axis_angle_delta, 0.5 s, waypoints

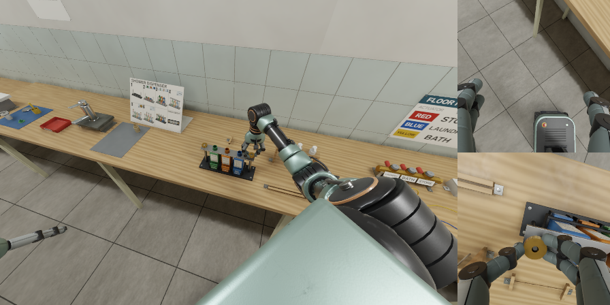R 512 -465 975, 0 2 -100, 58 82 2, 20, tips 0 -19 145, 12 18 146, -12 18 146. L 501 301 1124, 42 -5 -91, -2 -100 5, 126, tips 0 75 145, 12 -74 147, -12 -74 147. Base. Head -35 47. Camera 118 -46 1595, 55 -39 -73, -58 -82 0

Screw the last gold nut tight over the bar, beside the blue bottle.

right position: -0.1 0.2 -0.1; rotation: 0.00 0.00 -1.00 65.5; gripper: 0.5; thumb: 0.0 2.0 -0.8; index: 0.0 -1.5 -0.5; middle: 0.0 -1.7 -0.6
left position: 0.0 0.0 0.0; rotation: 0.18 0.98 0.02 0.1
